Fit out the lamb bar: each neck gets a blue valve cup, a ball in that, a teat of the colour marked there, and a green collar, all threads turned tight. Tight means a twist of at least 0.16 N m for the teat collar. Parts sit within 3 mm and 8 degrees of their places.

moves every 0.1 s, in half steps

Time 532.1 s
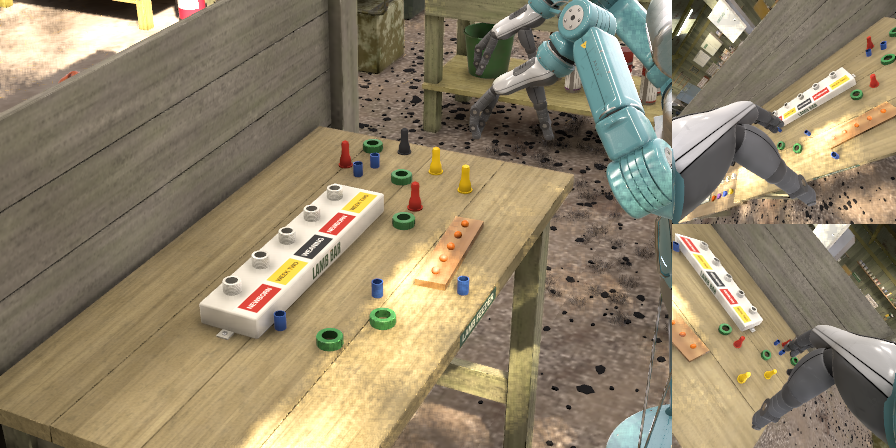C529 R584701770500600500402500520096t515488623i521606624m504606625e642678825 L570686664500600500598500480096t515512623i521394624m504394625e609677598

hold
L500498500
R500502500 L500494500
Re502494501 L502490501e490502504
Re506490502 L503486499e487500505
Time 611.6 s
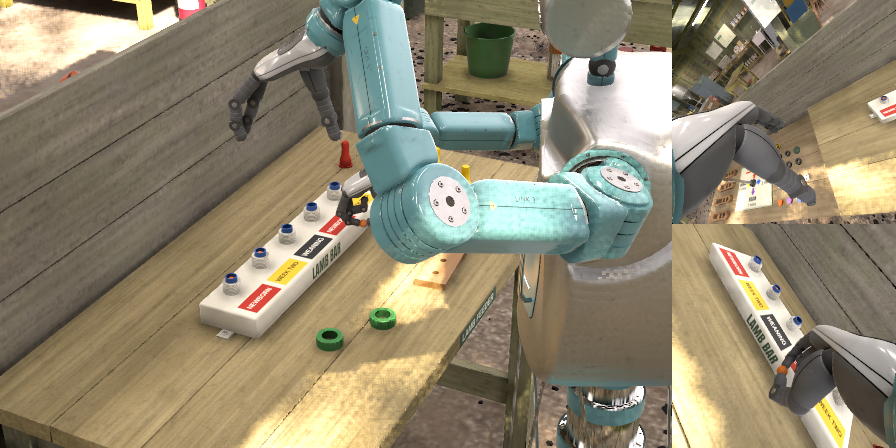C529 R505754706501600500400501506003t518533606i518558608m507544564e601713726 L483639564500600500599500484096t515512623i521394624m504394625e522641509

R388472493501508503500
R389474494499508502500
R390476497499506502500
R397486497502506501500
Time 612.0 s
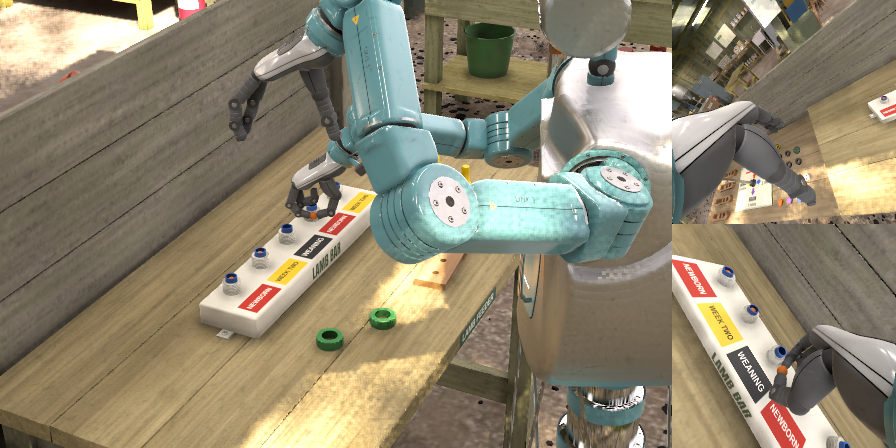C529 R481749705501600499401501511003t518533606i518558608m507545563e577715718 L483639564500600500599500484096t515512623i521394624m504394625e522641509

R410500496
R444516498501502503500
R478524500
R497518501
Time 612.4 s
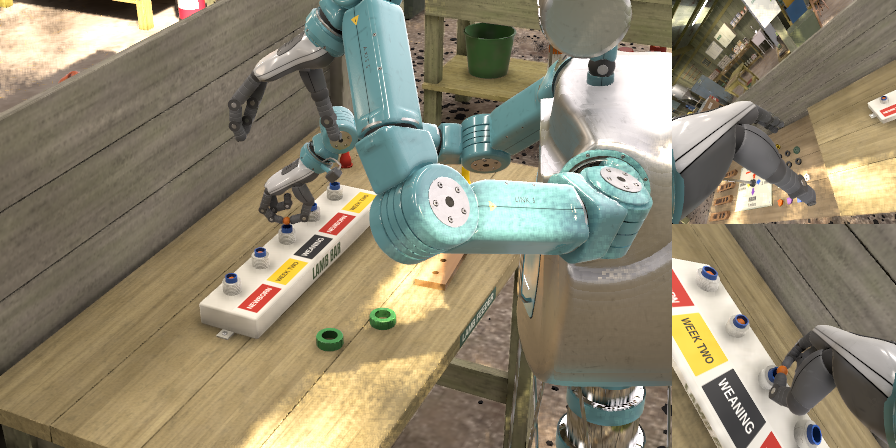C529 R471752705501600500401501512003t518533606i518558608m507545563e566714712 L483639564500600500599500484096t515512623i521394624m504394625e522641509

hold
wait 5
R499500502
hold
hold
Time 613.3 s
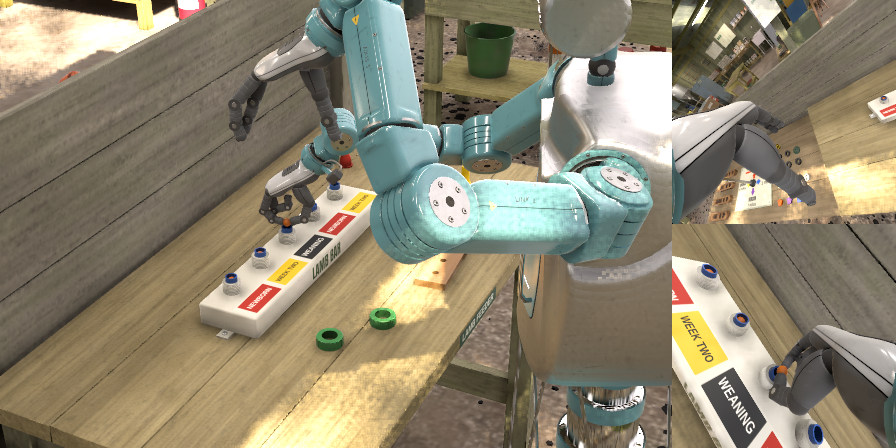C529 R471753705500600500401500512003t518533606i518558608m507545563e566715712 L483639564500600500599500484096t515512623i521394624m504394625e522641509

hold
R500504500t500502499i501496499
R500508500t499500500i500499500
Rt500499500i500501500
Rt500498500i500502499
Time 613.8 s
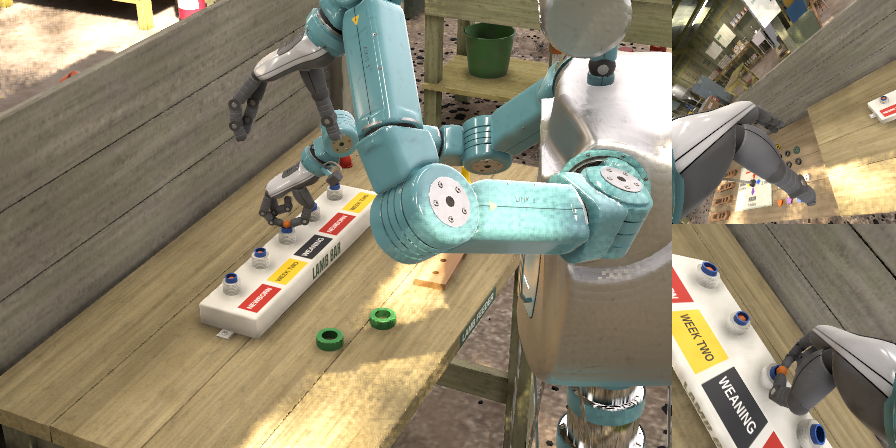C529 R471753705500600500401500512005t518532607i518559608m507545563e566715712 L483639564500600500599500484096t515512623i521394624m504394625e522641509

Rt501497500i500502499
Rt500496501i500502500
R500488500t499492500i499509500m500499504
R506478501t498490500i498513500m500498507
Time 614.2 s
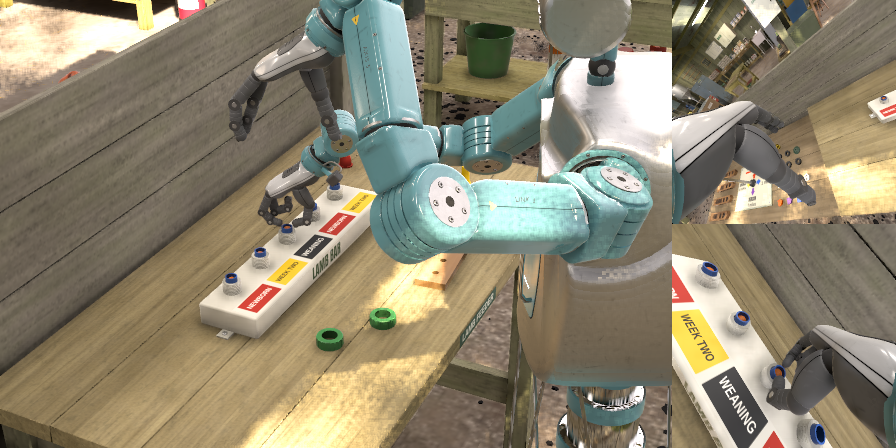C529 R471753705500600500401500512012t518527607i518563608m507544564e566715712 L483639564500600500599500484096t515512623i521394624m504394625e522641509

R531476509500502500500t499492500m500498507
R561482515t499496500m500500506
R584492523500504500500m500501505
R596504524498506499500t500500499
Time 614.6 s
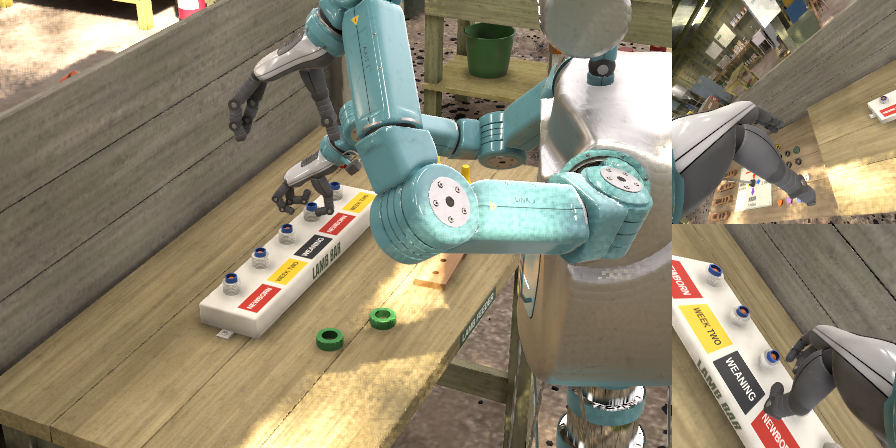C529 R482749708499600500401499514024t516520607i516574608m507543572e577715718 L483639564500600500599500484096t515512623i521394624m504394625e522641509

R601510523498508499500
R601512523500508500500
R602514522501506498500
R602514520499506497500
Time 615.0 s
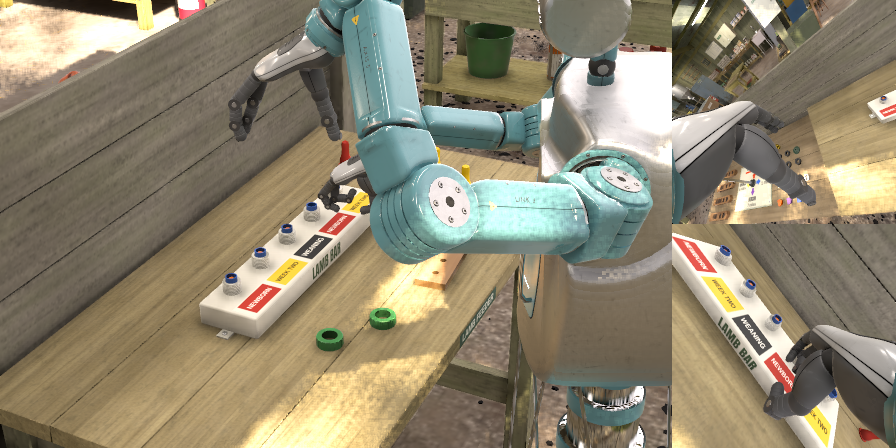C529 R504751713499600500402499519024t517520606i516574608m507544574e599713726 L483639564500600500599500484096t515512623i521394624m504394625e522641509

R601512517499506497500
R601512517500506500500
R602514515500506500500e606470497
R604516512501508498500
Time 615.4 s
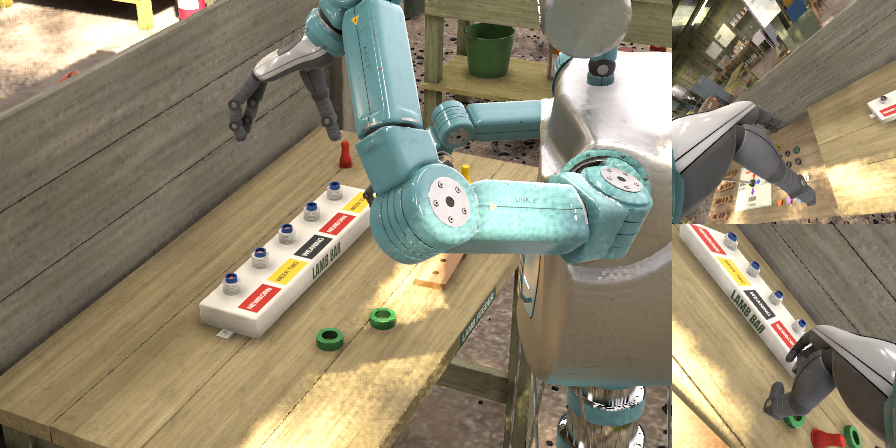C529 R526754716499600500403499524024t517520606i516574608m507544574e621706728 L483639564500600500599500484096t515512623i521394624m504394625e522641509

R604518512501508498500
R604518512501506498500
R596522510499504497500
R579526508501504498500
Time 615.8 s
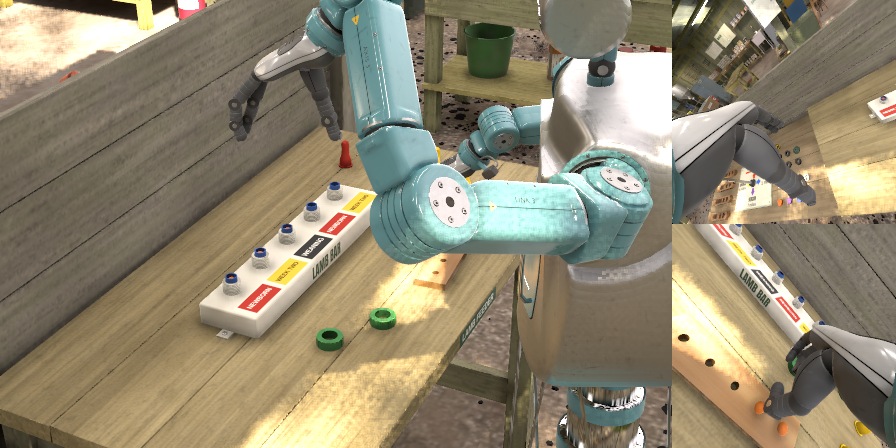C529 R545757718499600500404499528024t517520606i516574608m507544574e643701719 L483639564500600500599500484096t515512623i521394624m504394625e522641509

R552526505
R527524503
R511516500
hold
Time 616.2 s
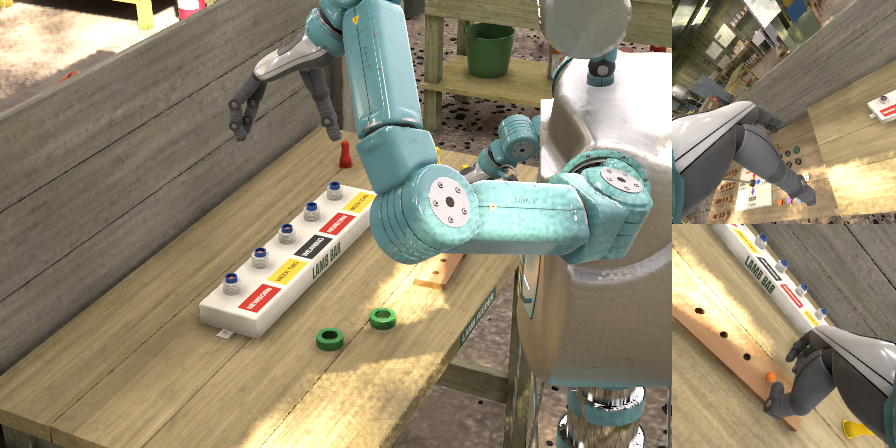C529 R555762719499600500404499529024t517520606i516574608m507544574e650700714 L483639564500600500599500484096t515512623i521394624m504394625e522641509

hold
hold
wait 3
R498510499t500504500i501495500
R498520499
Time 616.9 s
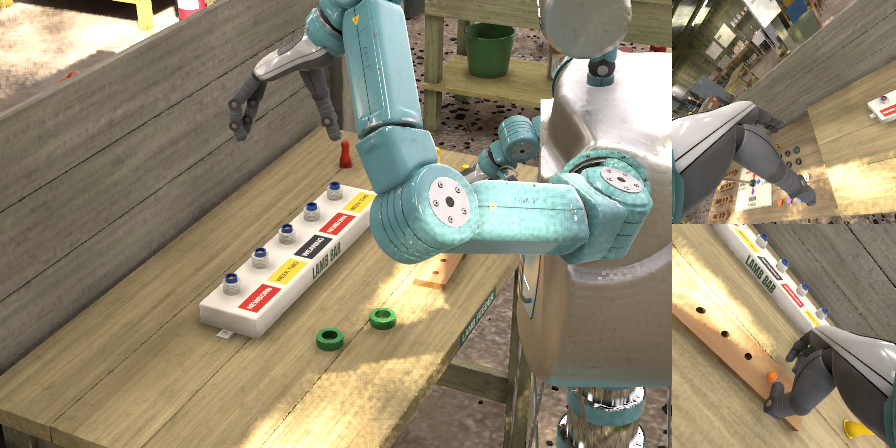C529 R555763719500600500404500529023t517520606i516573608m507544574e650700714 L483639564500600500599500484096t515512623i521394624m504394625e522641509

R497528501i500495500
R500532500t500503500i500495500
R500524500i500495500
R500514500t501502500i501495500
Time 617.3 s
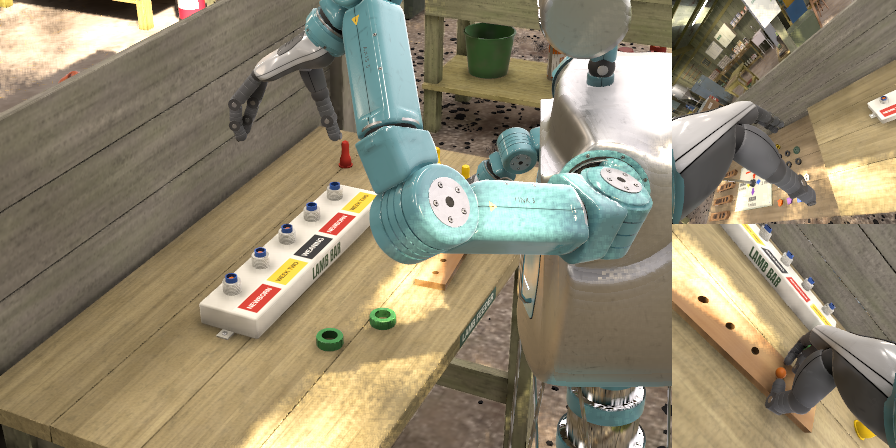C529 R555768719500600500404500529016t517525606i517567608m507544574e649703713 L483639564500600500599500484096t515512623i521394624m504394625e522641509

R500506500t501503500i501495500
Rt501503500i501495500
Rt500504500i500495500
Rt500504500i500495500
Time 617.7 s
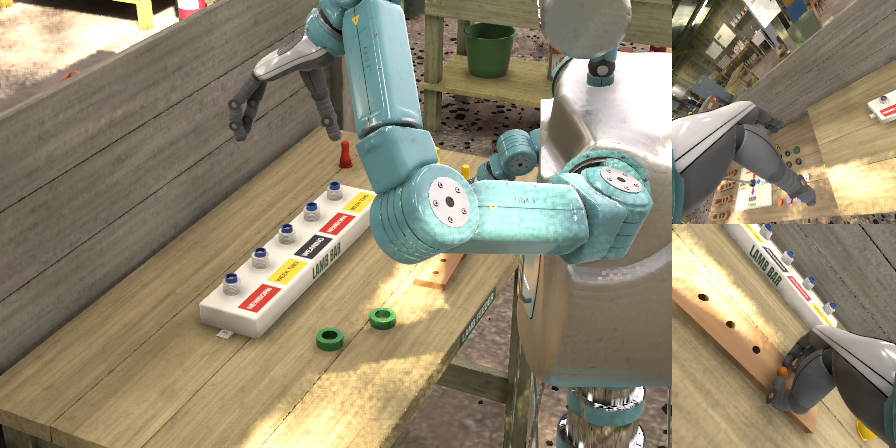C529 R555769719500600500404499529009t518529606i518561608m507544574e649703713 L483639564500600500599500484096t515512623i521394624m504394625e522641509

Rt500504500i500495500
Rt500504500i501495500
Rt500500499i500499499
Rt500502498i500497498m500500498
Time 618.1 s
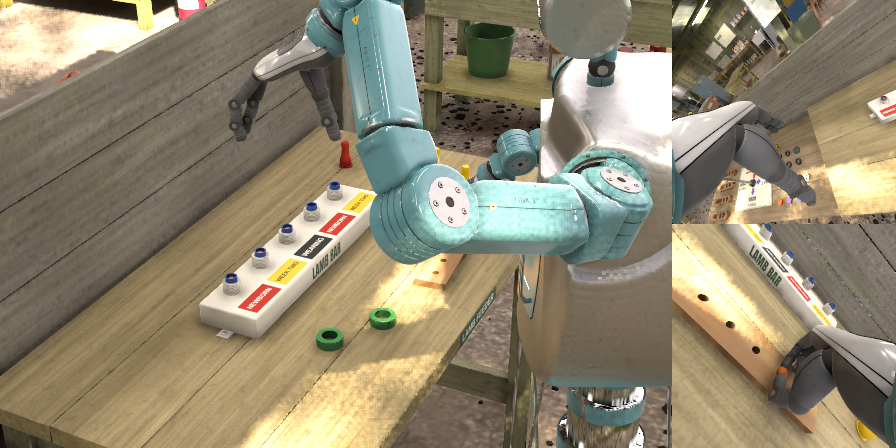C529 R555769719500600500404499529005t517531607i518558608m507544574e649703713 L483639564500600500599500484096t515512623i521394624m504394625e522641509

Rt501504497i501496497m500500497
R498490499m500500497
R493478501t500505498i501494497m500500497
R468466504t500504499m500500497
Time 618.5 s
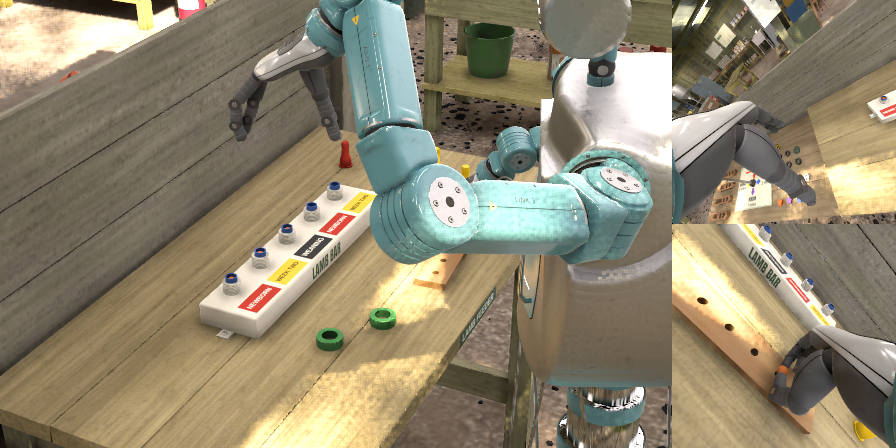C529 R554767719500600500404500529003t518533606i519558608m507544571e649703713 L483639564500600500599500484096t515512623i521394624m504394625e522641509

R439460506i501493497m500500497
R415462510m500500497
R404470511
R398472511m500500497
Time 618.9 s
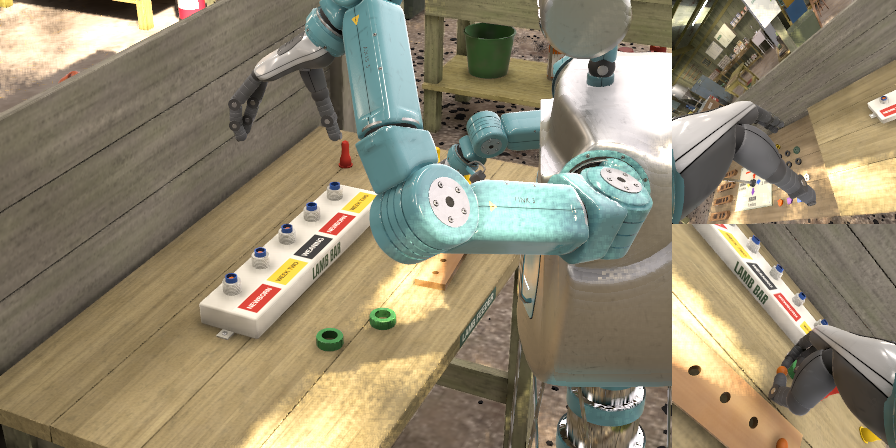C529 R538759721500600500404500529003t518533607i518558608m507544567e634706723 L483639564500600500599500484096t515512623i521394624m504394625e522641509

R398474511
R398474511m500500497
R395474512
R395472512
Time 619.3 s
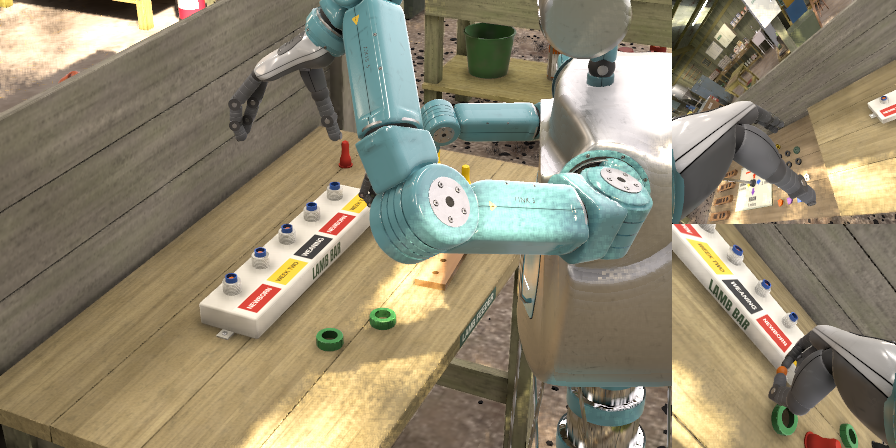C529 R516754723501600500404500529003t518533607i518558608m507544564e611709728 L483639564500600500599500484096t515512623i521394624m504394625e522641509

R396472510499500502500m500501499
R396474510
R398478511
R405488509
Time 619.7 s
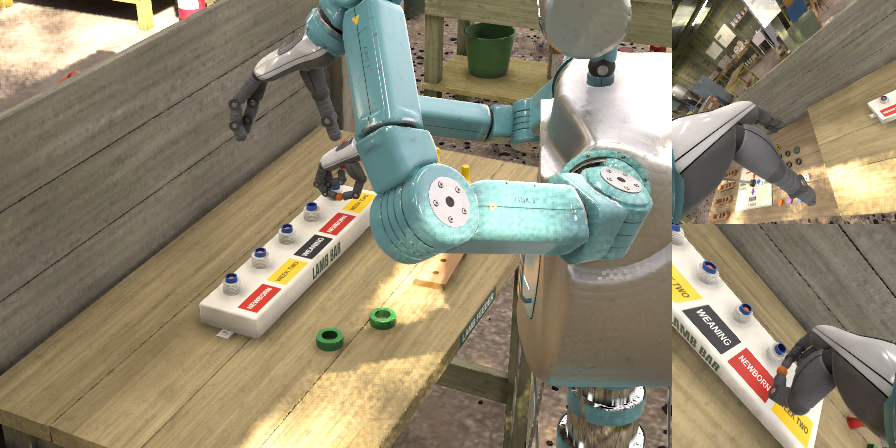C529 R494749726501600500404501529004t518533607i518558608m507545563e588712726 L483639564500600500599500484096t515512623i521394624m504394625e522641509

R419502507
R450514505
R481522503
R499516502
